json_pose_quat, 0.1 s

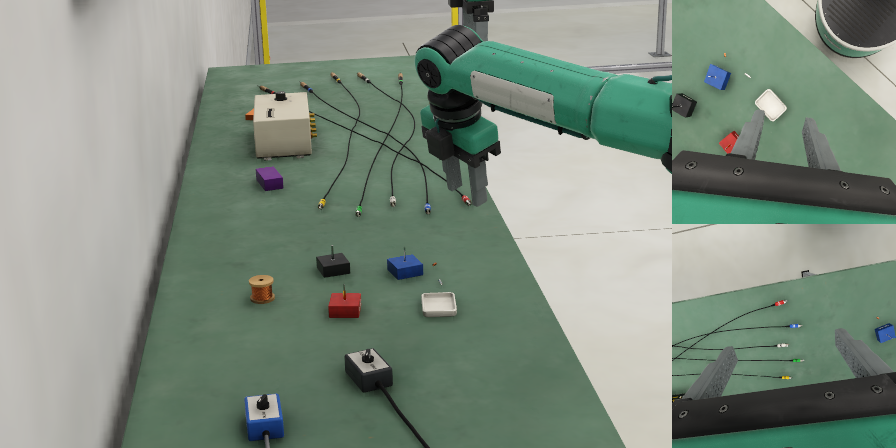R 567 -400 293, 0 0 -100, 0 100 0, 110. L 659 65 203, -14 -28 -95, -52 84 -17, 43. Camera 895 1534 735, -3 -93 -36, -100 5 -5
{"right": {"position": [0.567, -0.400, 0.293], "rotation": [0.001, 0.000, -1.000, -0.001], "gripper": 0.110}, "left": {"position": [0.659, 0.065, 0.203], "rotation": [0.104, 0.258, -0.954, 0.116], "gripper": 0.043}}

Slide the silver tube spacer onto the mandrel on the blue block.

{"left": {"position": [0.664, 0.035, 0.181], "rotation": [0.136, 0.324, -0.925, 0.148], "gripper": 0.031}}
